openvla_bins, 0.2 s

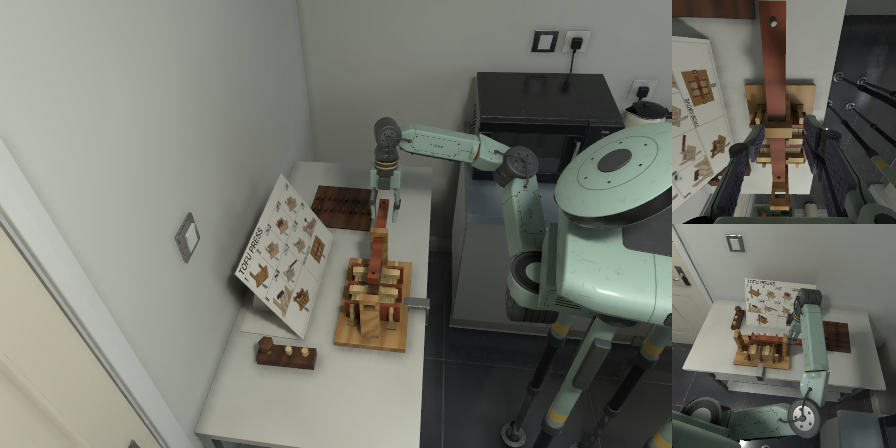R 141 -32 1466, 2 85 53, 98 8 -16, 48. Base. Camera 1227, -7 -72 -69

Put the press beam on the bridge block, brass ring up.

123 142 97 139 130 125 103 128 128 128
